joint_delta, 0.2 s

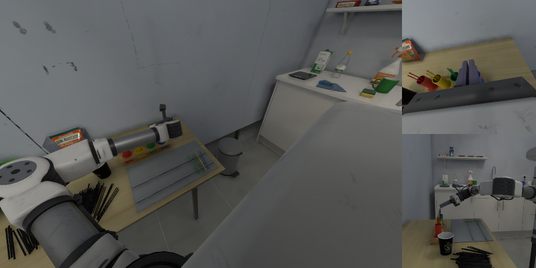R joints -25 101 96 116 148 84 82, 810 -252 162, 90 -5 -42, -6 -100 0, 3. Torso joints 519. Base. Camera 234 -56 570, 58 -50 -64, -66 -75 0

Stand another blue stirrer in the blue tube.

R502493511500510498493497 B500500500
